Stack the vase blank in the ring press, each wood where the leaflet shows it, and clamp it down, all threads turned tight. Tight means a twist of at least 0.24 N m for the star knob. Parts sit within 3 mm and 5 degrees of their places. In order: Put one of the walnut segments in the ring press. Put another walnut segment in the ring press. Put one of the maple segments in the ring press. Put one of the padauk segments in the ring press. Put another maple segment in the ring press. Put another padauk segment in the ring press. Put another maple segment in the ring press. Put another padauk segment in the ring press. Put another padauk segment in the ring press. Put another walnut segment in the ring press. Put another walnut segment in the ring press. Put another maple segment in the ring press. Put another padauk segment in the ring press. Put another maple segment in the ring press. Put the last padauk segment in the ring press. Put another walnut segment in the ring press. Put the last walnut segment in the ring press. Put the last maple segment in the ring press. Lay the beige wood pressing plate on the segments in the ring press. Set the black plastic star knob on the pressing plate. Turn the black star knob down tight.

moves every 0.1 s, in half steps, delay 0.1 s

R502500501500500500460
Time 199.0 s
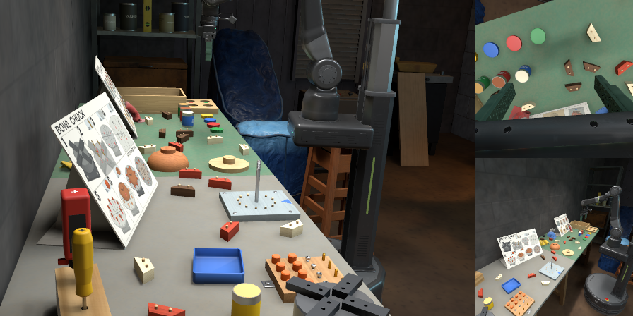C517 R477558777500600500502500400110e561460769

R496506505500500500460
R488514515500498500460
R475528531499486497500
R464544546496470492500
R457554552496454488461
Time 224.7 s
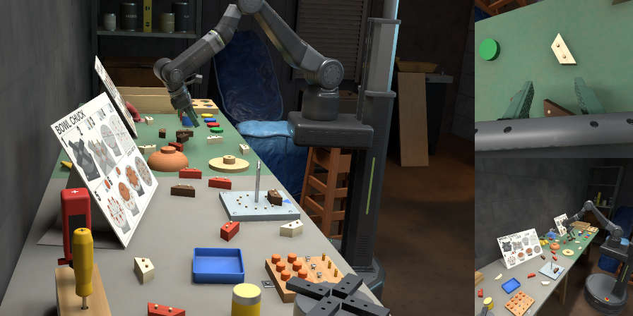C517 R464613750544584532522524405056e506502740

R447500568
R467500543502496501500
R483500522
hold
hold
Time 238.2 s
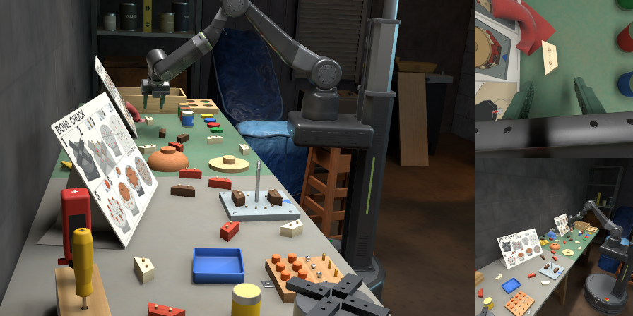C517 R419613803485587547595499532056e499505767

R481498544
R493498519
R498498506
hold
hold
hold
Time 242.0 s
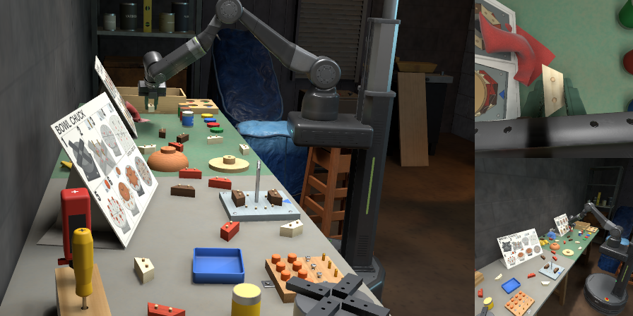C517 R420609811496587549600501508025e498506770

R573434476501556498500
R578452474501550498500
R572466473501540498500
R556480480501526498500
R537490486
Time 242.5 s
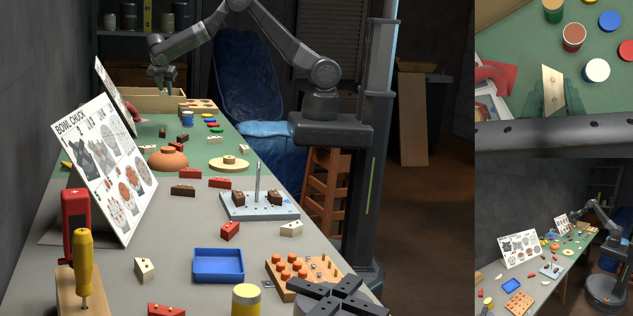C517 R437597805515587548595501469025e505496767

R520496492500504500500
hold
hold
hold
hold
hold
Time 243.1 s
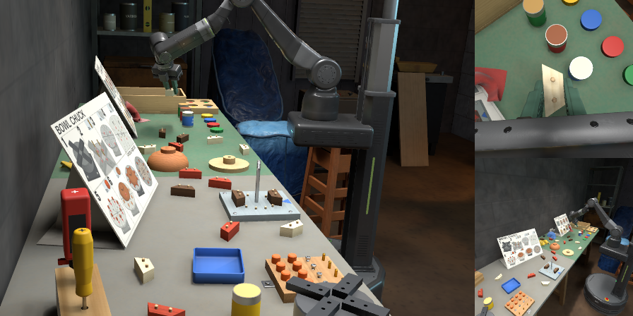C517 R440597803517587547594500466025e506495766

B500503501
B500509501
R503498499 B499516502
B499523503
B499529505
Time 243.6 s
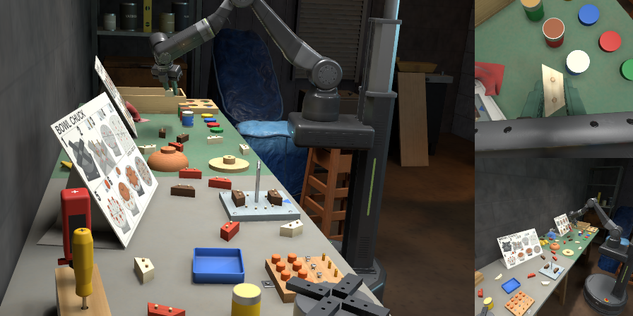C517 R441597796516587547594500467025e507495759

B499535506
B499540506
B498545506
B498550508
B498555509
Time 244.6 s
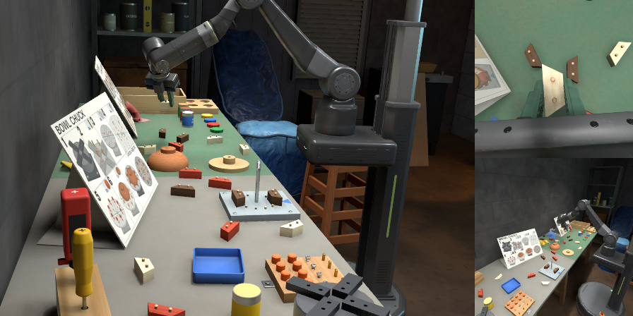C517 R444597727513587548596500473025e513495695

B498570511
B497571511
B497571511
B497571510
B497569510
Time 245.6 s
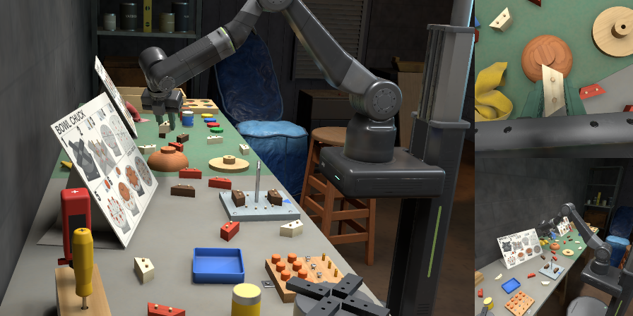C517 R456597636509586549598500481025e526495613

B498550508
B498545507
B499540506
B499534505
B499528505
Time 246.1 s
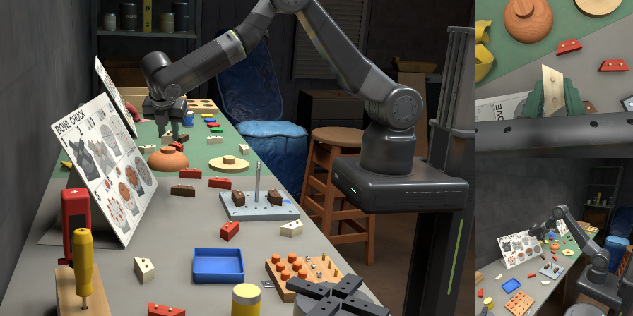C517 R460597610508586550599500483025e531495587

B499522504
B499515502
B500509501
hold
hold
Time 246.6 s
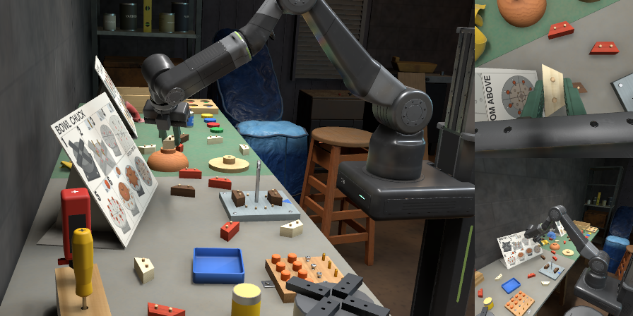C517 R461597603508586550599500484025e533495579

hold
hold
hold
R515504498
R534510494500504500500
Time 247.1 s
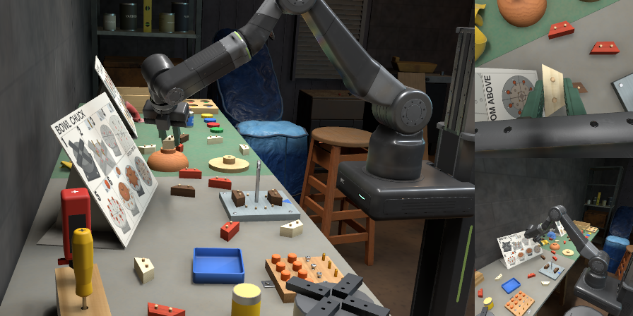C517 R463597603508587550599500484025e534494579

R557516490500516500500
R579524485500528500500
R598532480500540500500
R611536478498550499500
R617538477498556499500
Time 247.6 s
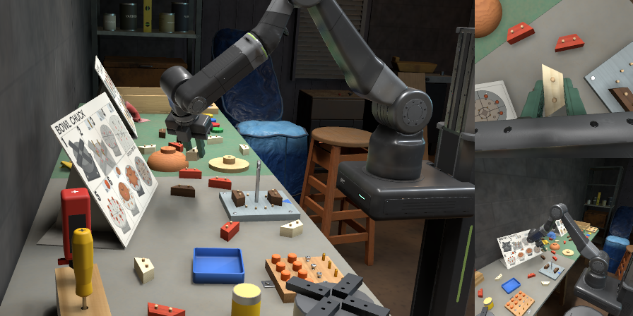C517 R488606598524587544587501451025e538490576

R617536477498554499500
R604534478499546497500
R588528481498536499500
R564520487500520500500
R540512491500508500500
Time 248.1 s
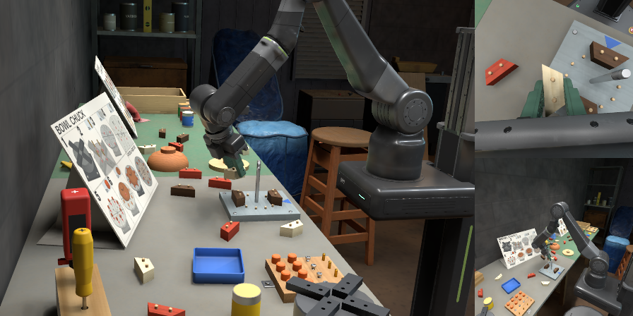C517 R511614592537587534567501426025e542487574

R519506495
hold
hold
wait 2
R503514502
R504530500
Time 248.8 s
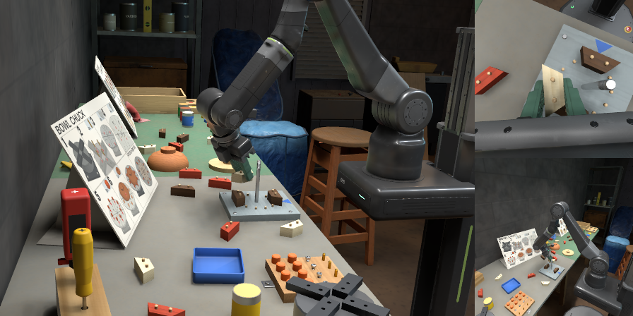C517 R513616592537587533566500425025e541488573

R505536499
R507534497
R505526499
R501518498
R500514500
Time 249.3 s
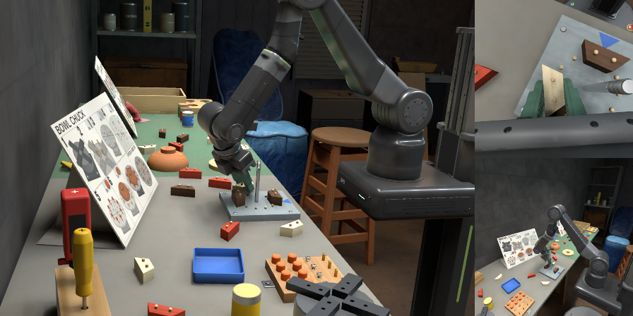C517 R514624591537587533566500425025e537493571

R502512501
R502506501
hold
hold
R502500501500500500512
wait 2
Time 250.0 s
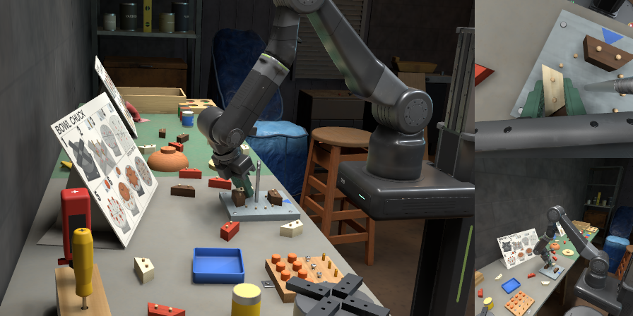C517 R514626591538587533566500425025e536494571

hold
hold
R502498501
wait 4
R502482501
R501464503
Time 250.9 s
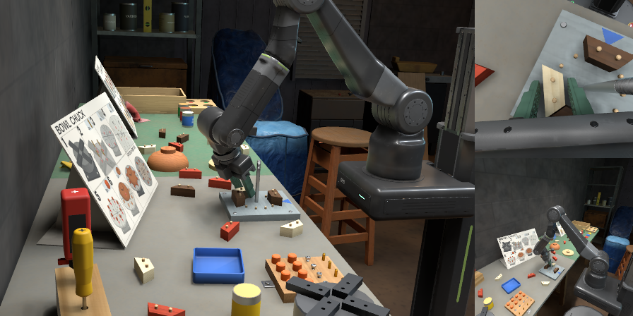C517 R514625591538587533566500425037e537493571

R496450511
R489446531500496500500
R471454564500488500500
R457468595500478500500
R448480614500464500500
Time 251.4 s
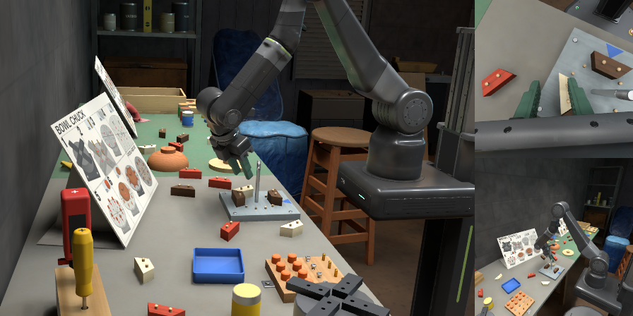C517 R508612605534587536573500431037e541486581

R445488619500452500500
R442492619502446501500
R442494619502444501500
R442496619502444501500
R441496618502444501500
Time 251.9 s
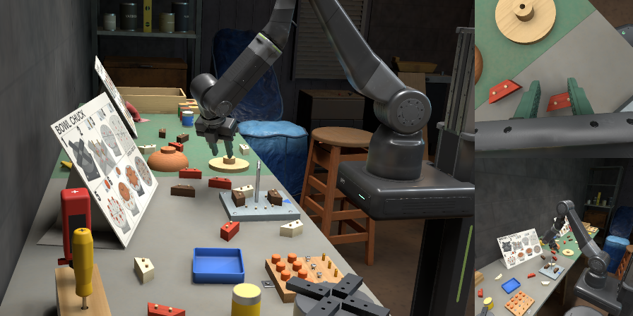C517 R492610638514587548596499474037e538486598

R440496616502442501500
R440496616501442503500
R440496616501442503500
R441494614502442501500
R440494611500444500500
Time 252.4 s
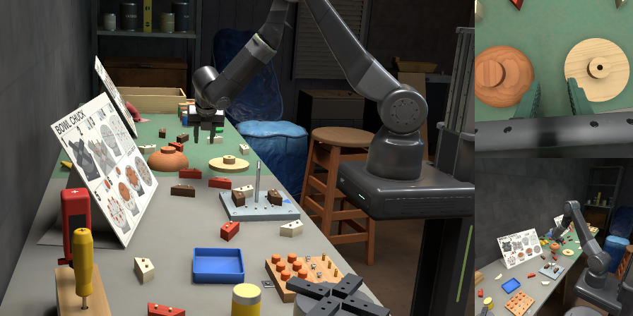C517 R476609670487587548596499527037e538489618

R440496611499444502500
R445496607501450503500
R449498600501456503519
R450504596501466503500
R455510590502478501500
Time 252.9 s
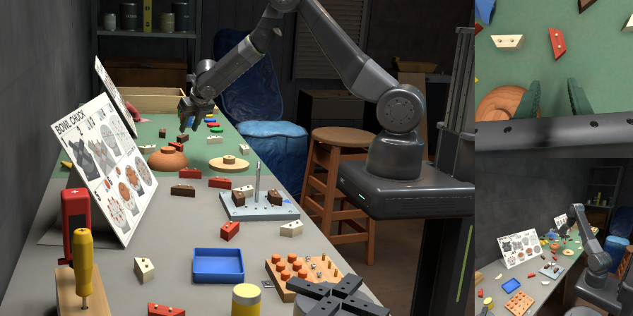C517 R463609697469587538577500563037e536498636

R471514564502488501500
R484514535
R495508513
hold
hold
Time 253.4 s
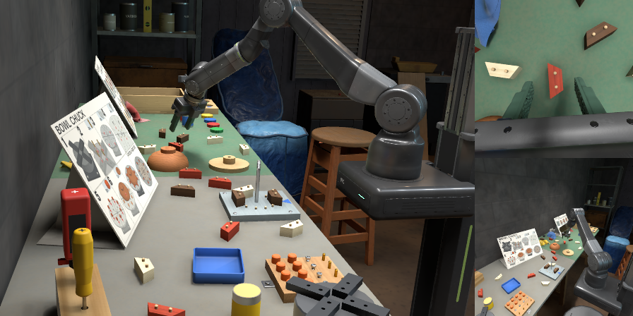C517 R457613710466587536572500569056e533506642

hold
hold
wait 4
R498514503500500500492
R493534508
R491558511
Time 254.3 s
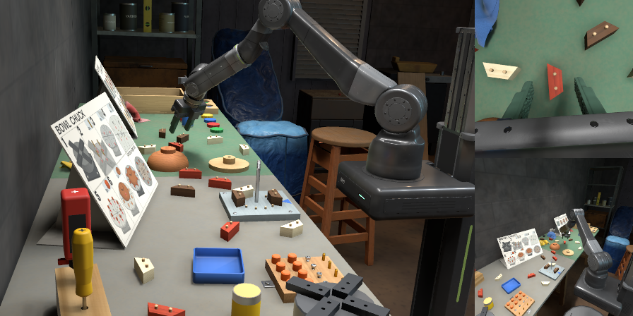C517 R456617711466587536572500569056e531509643

R490568513500498500500
R492558509
R498538503
R501516498
hold
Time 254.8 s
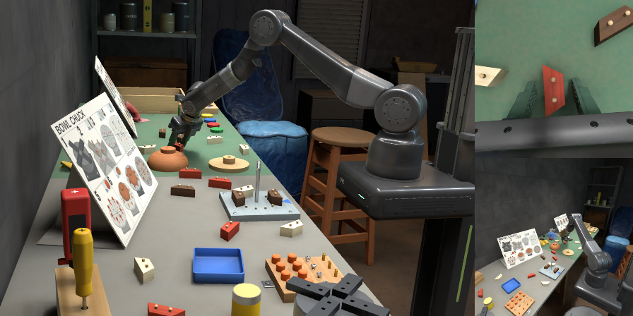C517 R454630713466587536572500569048e527519646

hold
R503496499502500501460
R503498499500500500460
R501498498500500500460
hold
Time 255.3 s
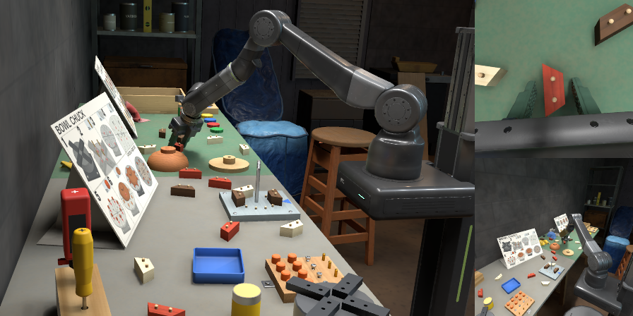C517 R454630713466587536572500569048e527519646

hold
hold
hold
R503496499500500500460
R503496499500500500475
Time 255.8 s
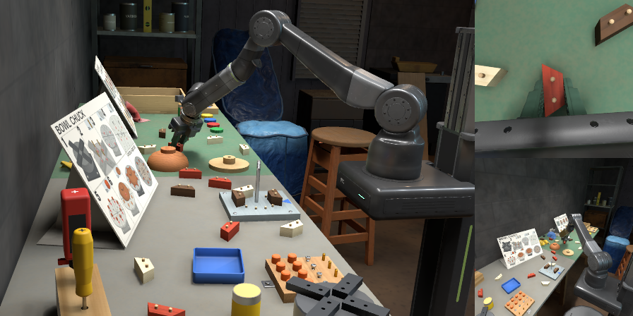C517 R454630713466587536572500569025e527519646

hold
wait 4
R501482498
R502462497
R510434487500506500500
R521418473500512500500
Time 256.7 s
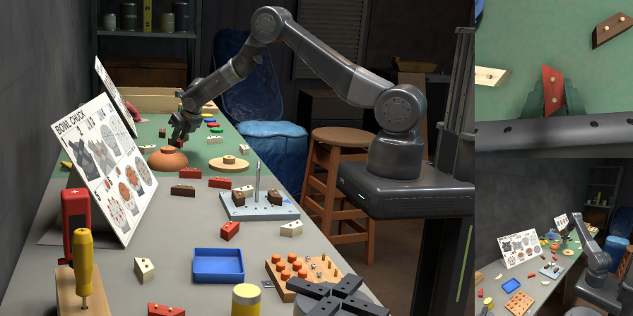C517 R455620711466587537574500567025e529513644

R536422447500524500500
R551442426500540500500
R557462417500552500500
R559478417500560500500
R562490416501566498500
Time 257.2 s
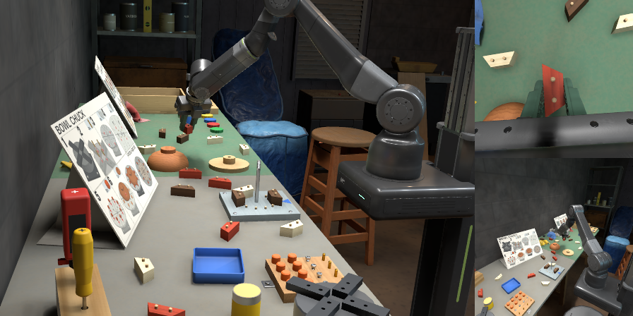C517 R467608693482587547594501535025e535496630

R564496412499570497500
R563498410498570499500
R564500408500570500500
R565500406501570498500
R565500406498570499500
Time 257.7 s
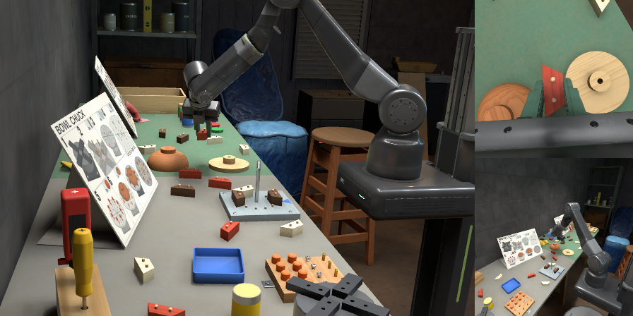C517 R484607668515586548595501470025e535492615

R564502405498572499500
R563502403498572499500
R561500402498570499500
R561500402498570499500
R560500400497570498500
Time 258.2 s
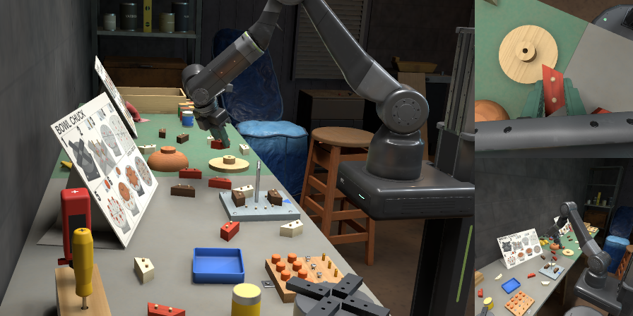C517 R500608642541587529556501417025e536489605

R559500398497570498500
R559500398498572499500
R558500399498570499500
R558504395497566501500
R559506391497562501500
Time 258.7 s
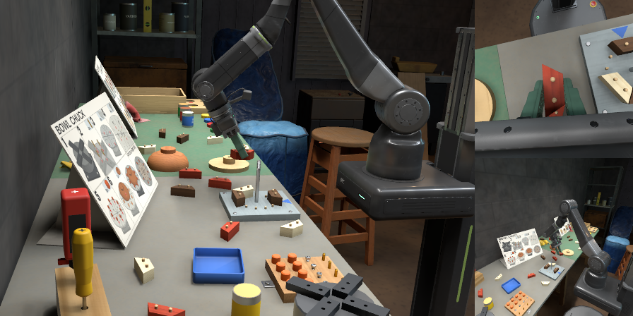C517 R517608611549587495489501401025e541484599

R557514394498548499500
R550520409498530499500
R534526439497516501500
R518526466
R507516485
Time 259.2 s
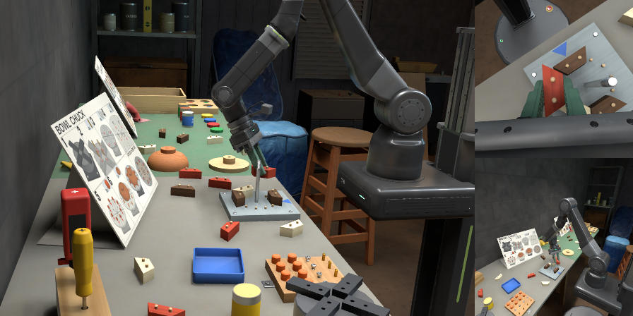C517 R526614593548587485469500405025e543482591

hold
R502500501500502500500
hold
hold
R503498499
hold
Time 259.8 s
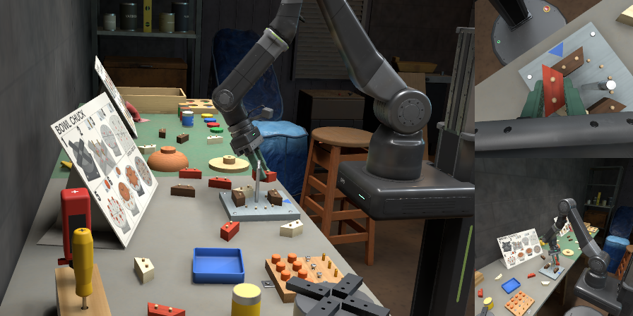C517 R526614593547587484468500405025e543483591

R503508499
R501522498
R500532496
R501536494
R502530497
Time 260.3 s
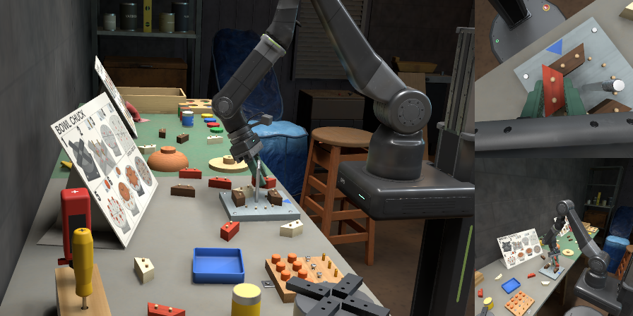C517 R526622592548587484468500405025e538487590

R501522498
R501516498
R501514498
R503510499
hold
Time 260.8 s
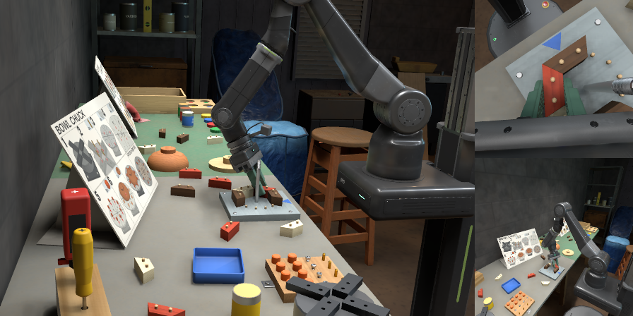C517 R526626592547587484468500405025e535490590

hold
R503500499500500500512
R503498499
hold
hold
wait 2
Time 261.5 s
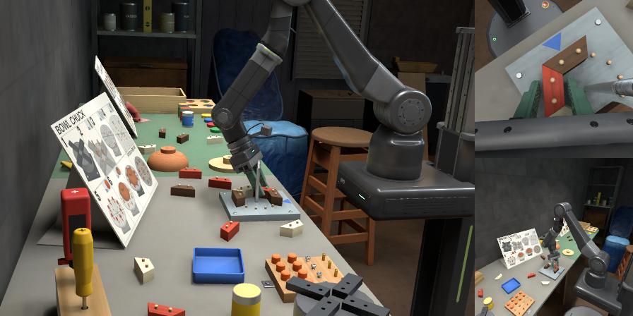C517 R526626592548587484468500405037e535490590

hold
hold
hold
R501500503
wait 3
R500482500
R502466501
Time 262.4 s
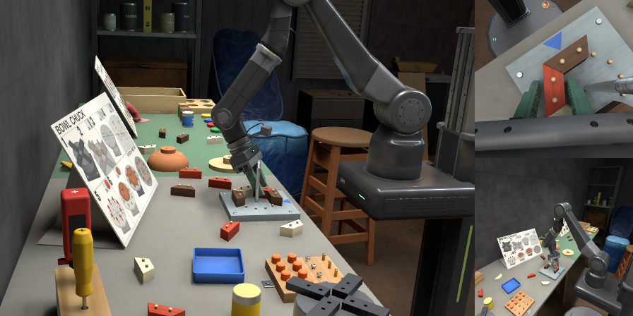C517 R526624592548587484468500405037e536489590

R503454511
R500448528
R495456562500506500500
R493470594500514500500
R492484611500522500500
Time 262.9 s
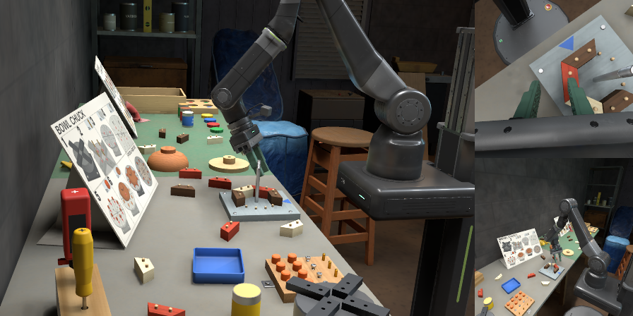C517 R525613608546587481461500408037e543482600

R490492618500528500500
R489496619500534500500
R489500619500536500519
R490500618500536500500
R490500618503536499500
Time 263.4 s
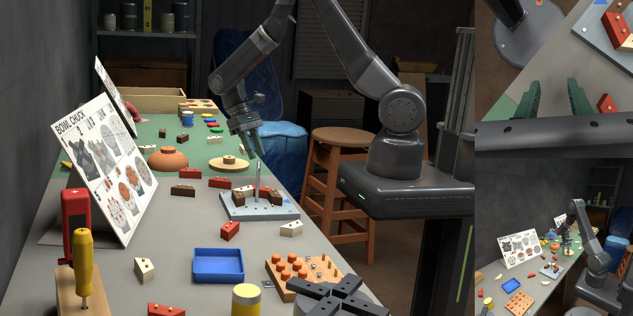C517 R522612638538586467436499423037e543486625

R487500618503534499500
R488500617500534500500
R490500618500536500500
R489500619502536501500
R487500618502536501500
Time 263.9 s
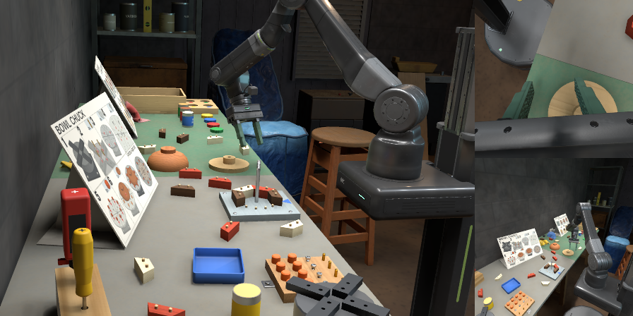C517 R519612675524586456412500453056e546495648

R487500618502536501500
R489500619502534501500
R489500619500530500500
R489500612500522500500
R491500600502514501500
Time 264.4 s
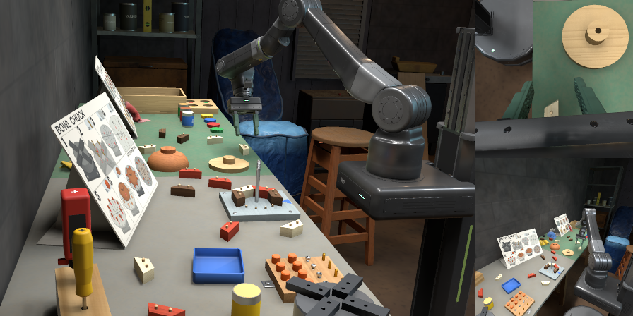C517 R516613705512586451403500477056e550510668

R495500571
R498500543500502500500
R499498518
hold
hold
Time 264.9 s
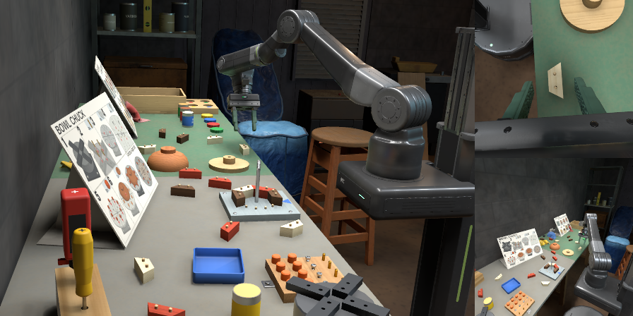C517 R515613717510586451402500480056e550518674

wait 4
R502498497
hold
hold
hold
R502516492502500501492
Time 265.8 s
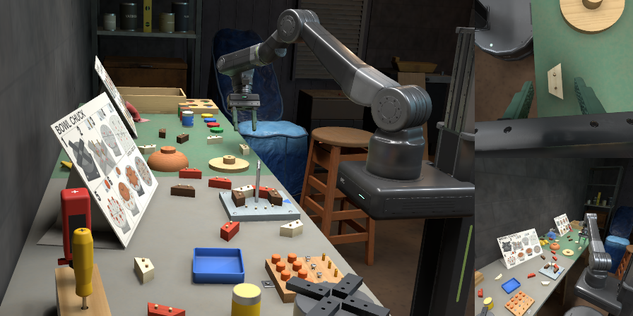C517 R515613716510586451402500480056e550518674

R504536486
R505558484500502500500
R505570484
R504560489
R504538493
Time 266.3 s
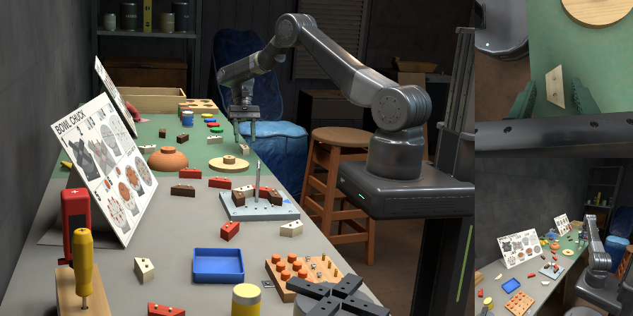C517 R516628713509586451402500481048e548523675

R502518497
hold
hold
R503496499502500501460
R503498499500500500460
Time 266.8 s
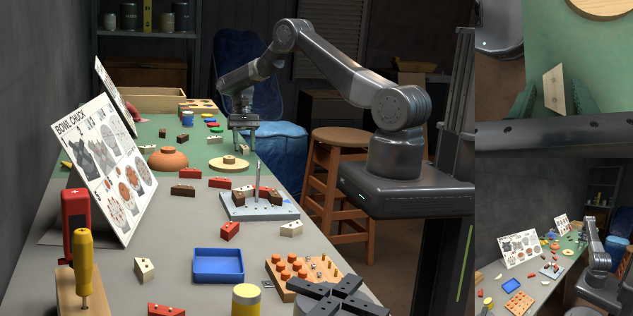C517 R516630713509587451402500481048e547524675

R501498498500500500460
hold
R501496498500500500460
R503498499500500500475
hold
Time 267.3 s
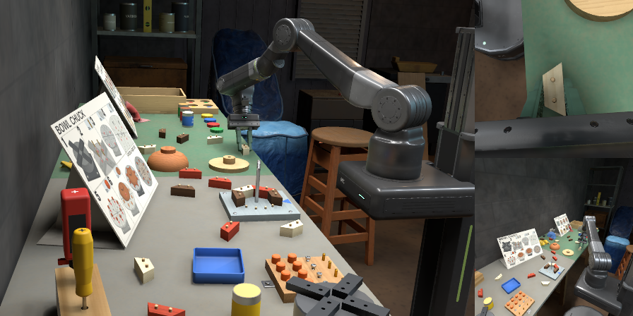C517 R516630713509587451402500481025e547525675

hold
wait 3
R501480498
R501460494
R504436474500496500500
R508422449500492500500
